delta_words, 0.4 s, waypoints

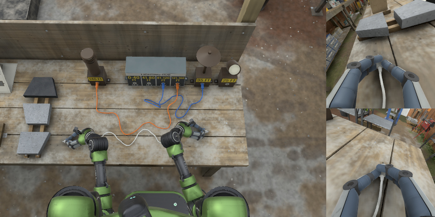R 221 1461 435, 86 50 8, 28 -33 -90, 0, tips 0 -8 143, 12 -1 143, -12 15 147. L -479 1459 381, -87 50 -5, 14 32 94, 2, tips 0 10 144, 12 -4 145, -12 -14 146. Base. Camera 1485, 1 93 36, 100 -1 0

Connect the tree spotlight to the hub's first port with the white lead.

R right 27 up 39 away 27 ccw 16t500503499i500502501m500489496 L right 66 up 39 away 39 cw 18 close 2t500495498i500502498m500510496 B500499500
